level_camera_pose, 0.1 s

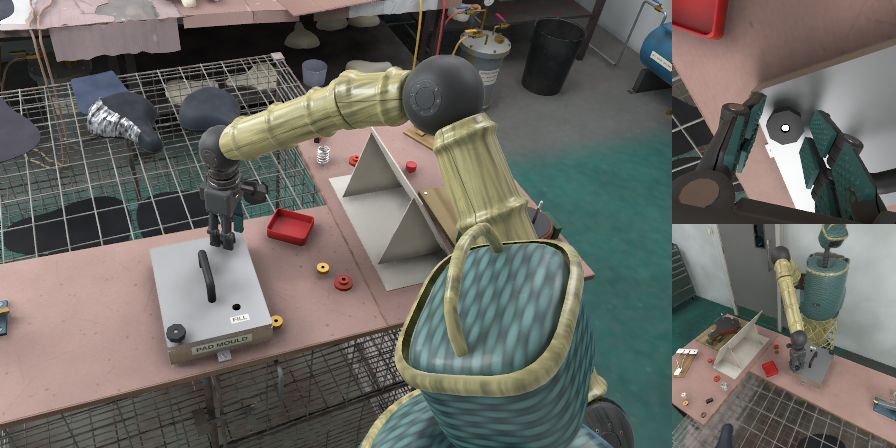R -171 949 946, -1 100 0, -27 0 -96, 46. Base. Camera 1906, 5 69 72, 100 -7 0
R457737486499600500473500404046 B500500500

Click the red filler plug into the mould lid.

R457736486
